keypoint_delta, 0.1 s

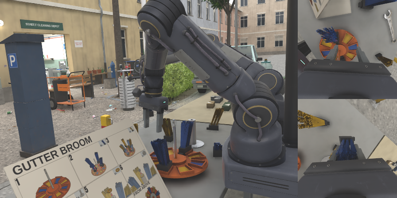R -18 252 1320, -1 94 33, -5 -33 94, 44. L -3 272 913, -8 100 4, -68 -9 73, 58. Base. Camera 473, -1 18 98, 100 6 0

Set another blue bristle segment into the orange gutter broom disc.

R523448457498495516490508480 L468501529500492524461503499 B500500500
